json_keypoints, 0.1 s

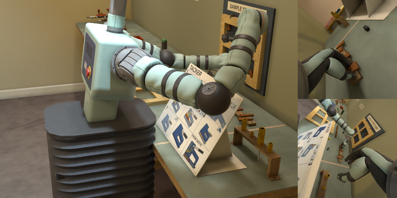R 432 -281 323, 0 0 -100, 50 87 0, 42, tips 13 12 104, 18 66 105, 3 67 105. L 610 80 27, 0 -2 -100, 3 100 -2, 20, tips 12 -22 105, 18 -54 105, 3 -54 105. Base. Camera -225 -1325 693, 27 89 -37, 96 -30 0
{"right": {"points": [431.9, -281.3, 443.1, 416.5, -307.7, 323.0, 447.2, -254.2, 323.1], "thumb": [12.8, 12.4, 104.5], "index": [17.8, 66.5, 105.4], "middle": [2.9, 66.8, 104.9]}, "left": {"points": [609.6, 82.4, 147.2, 610.4, 99.4, 26.7, 609.2, 59.8, 27.7], "thumb": [12.3, -21.5, 105.1], "index": [17.6, -53.8, 105.2], "middle": [3.2, -53.8, 105.3]}, "base": [0.0, 0.0, 0.000]}

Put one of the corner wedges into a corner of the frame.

{"right": {"points": [432.4, -281.3, 443.0, 417.0, -307.7, 323.0, 447.6, -254.3, 323.1], "thumb": [12.7, 12.5, 104.5], "index": [17.7, 66.2, 105.4], "middle": [3.0, 67.4, 104.8]}, "left": {"points": [609.5, 82.3, 145.1, 610.0, 94.9, 24.7, 609.1, 63.1, 25.6], "thumb": [12.3, -25.5, 104.1], "index": [17.6, -52.8, 105.3], "middle": [3.2, -52.8, 105.3]}}
